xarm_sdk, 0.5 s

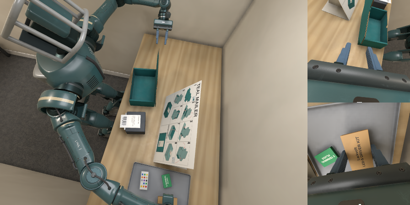R 539 -598 820, 13 -1 -99, -4 -100 0, 59. L 466 276 994, -3 -75 -66, -100 2 1, 40. Base. Camera 426 -426 1655, 2 40 -92, 100 5 4
right.set_servo_cartesian([539.4, -598.5, 820.4, 179.8, -7.6, -2.2])
right.set_gripper_position(456)
left.set_servo_cartesian([466.2, 275.9, 994.3, 179.0, -49.0, -90.6])
left.set_gripper_position(311)
base.move(0.0, 0.0, 0.0)

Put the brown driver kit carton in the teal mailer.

right.set_servo_cartesian([472.2, -539.6, 880.2, 181.3, -5.9, -1.3])
right.set_gripper_position(437)
left.set_servo_cartesian([465.7, 276.3, 994.5, 179.1, -49.1, -90.7])
base.move(-0.3, 0.0, 0.0)
